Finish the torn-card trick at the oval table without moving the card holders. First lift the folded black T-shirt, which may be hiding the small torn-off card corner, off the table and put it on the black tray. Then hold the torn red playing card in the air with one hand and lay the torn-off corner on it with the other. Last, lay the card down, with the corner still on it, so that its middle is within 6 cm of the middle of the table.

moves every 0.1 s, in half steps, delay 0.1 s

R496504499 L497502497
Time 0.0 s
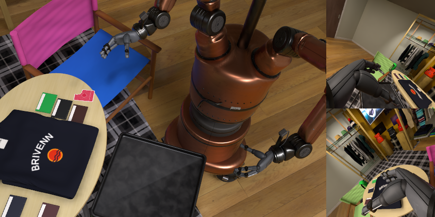C558 R477766473473515405409529530081t513490603i518589604m503590605r489590602e544701551 L588799392406518530530497595081t513510603i518411604m503411605r489410602e665736444

R498504499 L498504499
R497514497e508512506 L498514499e504512501
R495528496e508528506 L497528497e503528503
R494542498e509540505 L495542496e504540501
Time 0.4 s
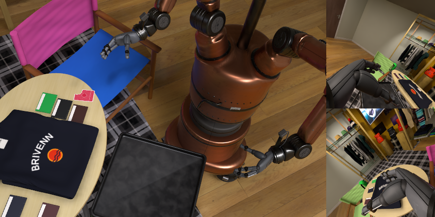C558 R477769472473515405409529530081t513490603i518589604m503590605r489590602e544704551 L589802392406517530530497595081t513510603i518411604m503411605r489410602e665739444

R494550498e504542501 L494550498e506546499
R496556499e500542500 L496556499e505548497
R496552499e505540504 L498548499e506542499
R497546500e509540508 L498544499e506540502
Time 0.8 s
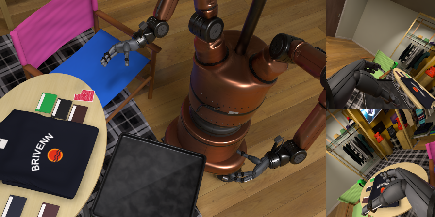C558 R476779472473515405409529530081t513490603i518589604m503590605r489590602e542713550 L588813392406517530530497595081t513510603i518411604m503411605r489410602e664750444

R497542500e512538510 L497542500e507538504
R497542500e511538509 L497542500e507538504
R496542499e514538509 L498540499e506536505
R496544499e512540507 L498542499e505538504
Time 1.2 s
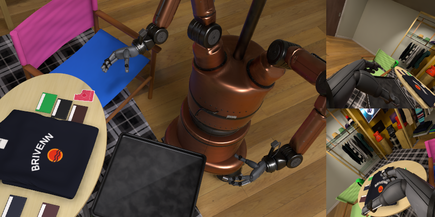C558 R476788472473515405409529530081t513490603i518589604m503590605r489590602e543722550 L588822392406517530530497595081t513510603i518411604m503411605r489410602e664758444

R496546499e509542508 L498544499e506542502
R497546497e511542509 L497544497e506542502
R497544497e511542509 L497544497e506542502
R497544500e511540509 L497544497e506540502
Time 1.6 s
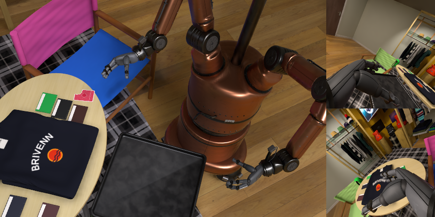C558 R476798472473515405409529530081t513490603i518589604m503590605r489590602e543731550 L588831392406517530530497595081t513510603i518411604m503411605r489410602e664768444

R497538500e515538510 L497538500e506536505
R496526499e521534515 L497526500e506526508
R496514499e517518514
hold
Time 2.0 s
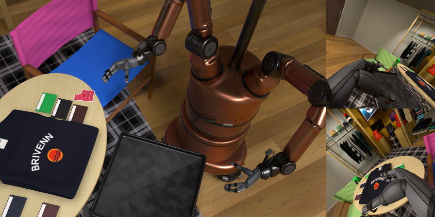C558 R476803472473515405409529530081t513490603i518589604m503590605r489590602e544739551 L588837393406517530530497595081t513510603i518411604m503411605r489410602e665774445

L497502497
hold
hold
R489512488508498499500t500504501i500496501m500495500r500495500
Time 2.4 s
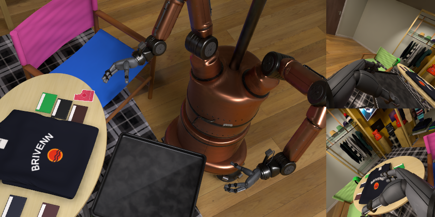C558 R476803472473515405409529530081t513490603i518589604m503590605r489590602e544738551 L588837392406517530530497595081t513510603i518411604m503411605r489410602e665773445

R479522475517494501500t500512501i500488501m500488500r500488500
R471534463524490502500t500508501i500492501m500498500r500494500
R466540453531490503500t500513502i500493501m500496500r500494500
R463542451534490503500t500503500i500498500m500496500r500497500
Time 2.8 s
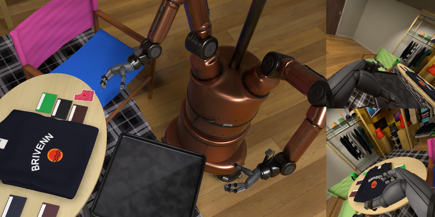C558 R471809465479531407407523529069t513500605i518579606m503584605r490581602e537740544 L588837392406517530530497595081t513510603i518411604m503411605r489410602e665773445

R461544450534488503500t500516501i500492501m500493500
R461544450534488503500t502532496i499482500m500490500
R461542450533488504500t500503500i500499500m500498500
R464542449533488504500t500488499i500506499m500501500
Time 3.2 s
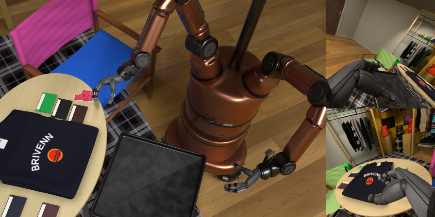C558 R464819455486553417404514525035t514523605i517567607m503574605r490578602e527744534 L588837392406517530530497595081t513510603i518411604m503411605r489410602e665773445

R464544449536488504500t499479500
R464544449536488504500
R464544449534488503500
R464544449534488503500
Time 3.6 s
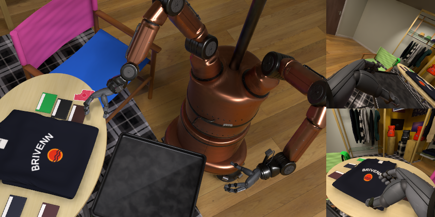C558 R457828444491573432402506519062t512502605i517577606m503577605r490578602e519750522 L588837392406517530530497595081t513510603i518411604m503411605r489410602e665773445

R464542446535488505500
R464544446535490505500
R464544446534490503500
R464548449534490503500
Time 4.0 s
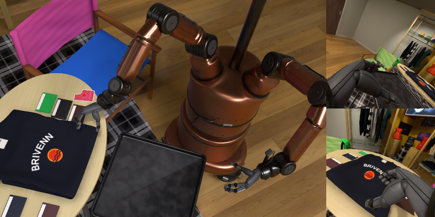C558 R450838434493587452401499511063t512502605i517577606m503577605r490578602e515759506 L588837392406517530530497595081t513510603i518411604m503411605r489410602e665773445

R463554448534490503500
R462562445536492501500
R461566447536494501500
R469558456528494500500
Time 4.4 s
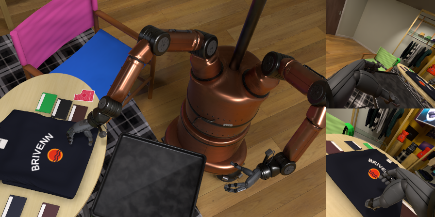C558 R442851423495597476400496504063t512502605i517577606m503577605r490578602e508777492 L588837392406517530530497595081t513510603i518411604m503411605r489410602e665773445

R476540470518496500500
R486518483
R494508492502500501500
hold
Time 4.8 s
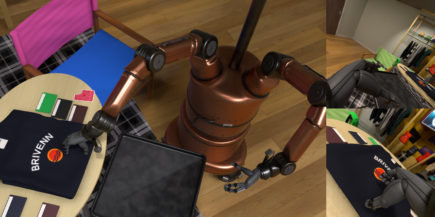C558 R440856420496599484400496503063t512502605i517577606m503577605r490578602e507786487 L588837392406517530530497595081t513510603i518411604m503411605r489410602e665773445

R497502497
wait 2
R494504498
R491504495
hold
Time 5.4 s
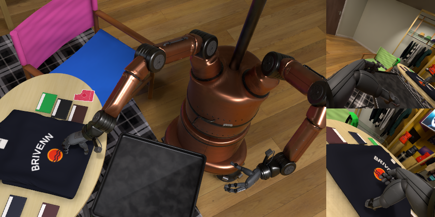C558 R440856420495599484400496503063t512502605i517577606m503577605r490578602e507786487 L588837392406517530530497595081t513510603i518411604m503411605r489410602e665774445

hold
hold
R497506497
R497510497
R497512497
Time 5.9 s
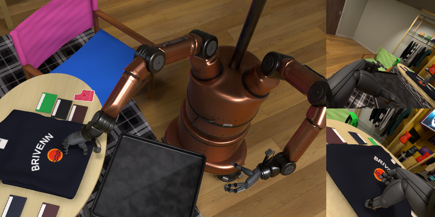C558 R439857420495599484400496503063t512502605i517577606m503577605r490578602e506787487 L588837392406517530530497595081t513510603i518411604m503411605r489410602e665774445

R497514497
R498514499
R498514499
R497512497
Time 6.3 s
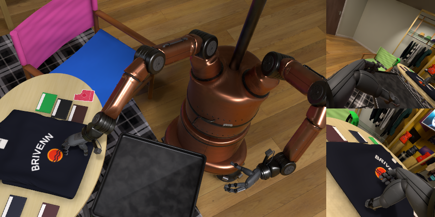C558 R440859420495599484400496502063t512502605i517577606m503577605r490578602e506788487 L588837392406517530530497595081t513510603i518411604m503411605r489410602e665774445

R497514497
R497514497503500500500
R497514497
R498514496500500500500
